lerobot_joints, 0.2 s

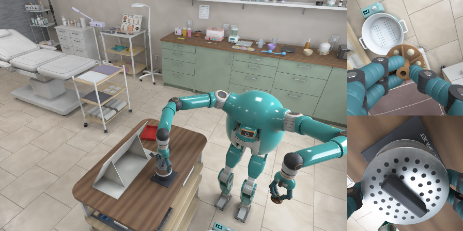R joints 102 65 -75 71 -84 88 -40, 610 -316 907, 1 0 -100, -38 -93 -1, 86, tips 0 -53 146, 12 51 147, -12 51 147. L joints 126 80 -97 95 -69 87 112, 518 299 999, -1 0 -100, 29 96 -1, 4, tips 0 12 145, 12 -9 147, -12 -9 146. Torso joints 419. Base. Camera 1335 283 1929, -66 -48 -58, -58 81 -1
{"right_j1.pos": 101.7, "right_j2.pos": 65.4, "right_j3.pos": -74.8, "right_j4.pos": 70.8, "right_j5.pos": -84.5, "right_j6.pos": 87.6, "right_j7.pos": -39.7, "right_grip.pos": 68, "right_thumb_x.pos": 0.0, "right_thumb_y.pos": -52.6, "right_thumb_z.pos": 146.2, "right_index_x.pos": 11.5, "right_index_y.pos": 51.2, "right_index_z.pos": 147.2, "right_middle_x.pos": -11.5, "right_middle_y.pos": 50.5, "right_middle_z.pos": 147.4, "left_j1.pos": 126.5, "left_j2.pos": 80.0, "left_j3.pos": -96.8, "left_j4.pos": 95.1, "left_j5.pos": -69.4, "left_j6.pos": 86.6, "left_j7.pos": 112.1, "left_grip.pos": 3, "left_thumb_x.pos": 0.0, "left_thumb_y.pos": 11.7, "left_thumb_z.pos": 145.2, "left_index_x.pos": 11.5, "left_index_y.pos": -9.1, "left_index_z.pos": 146.8, "left_middle_x.pos": -11.5, "left_middle_y.pos": -8.8, "left_middle_z.pos": 146.2, "t1.pos": 418.8, "forward.pos": 0.0, "left.pos": 0.0, "turn_left.pos": 0.0}

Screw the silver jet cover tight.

{"right_j1.pos": 101.6, "right_j2.pos": 65.3, "right_j3.pos": -74.9, "right_j4.pos": 70.5, "right_j5.pos": -84.5, "right_j6.pos": 87.5, "right_j7.pos": -33.4, "right_grip.pos": 56, "right_thumb_x.pos": 0.0, "right_thumb_y.pos": -28.6, "right_thumb_z.pos": 144.2, "right_index_x.pos": 11.5, "right_index_y.pos": 32.2, "right_index_z.pos": 146.2, "right_middle_x.pos": -11.5, "right_middle_y.pos": 32.7, "right_middle_z.pos": 146.4, "left_j1.pos": 126.5, "left_j2.pos": 79.9, "left_j3.pos": -96.7, "left_j4.pos": 95.0, "left_j5.pos": -69.4, "left_j6.pos": 86.6, "left_j7.pos": 112.1, "left_grip.pos": 0, "left_thumb_x.pos": 0.0, "left_thumb_y.pos": -0.2, "left_thumb_z.pos": 140.2, "left_index_x.pos": 11.5, "left_index_y.pos": 1.7, "left_index_z.pos": 142.0, "left_middle_x.pos": -11.5, "left_middle_y.pos": 0.0, "left_middle_z.pos": 142.3, "t1.pos": 418.8, "forward.pos": 0.0, "left.pos": 0.0, "turn_left.pos": 0.0}
